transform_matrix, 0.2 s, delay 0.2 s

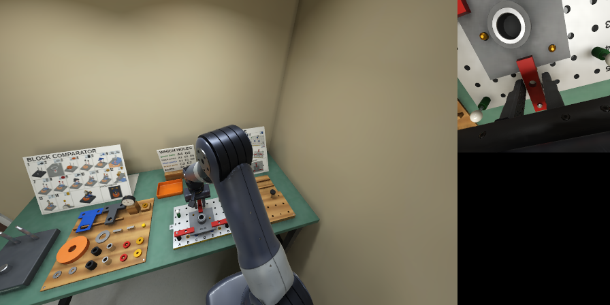R 481 158 41, 0 0 -100, 0 100 0, 27. Base. Camera 25 132 706, 76 -20 -61, -25 -97 0
matrix: -1.000 -0.004 0.003 0.481 -0.004 1.000 -0.001 0.158 -0.003 -0.001 -1.000 0.041; gripper: 0.027
base: 0.000 0.000 0.000

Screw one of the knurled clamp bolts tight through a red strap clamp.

matrix: -0.998 0.058 0.004 0.477 0.058 0.998 -0.002 0.130 -0.004 -0.002 -1.000 0.083
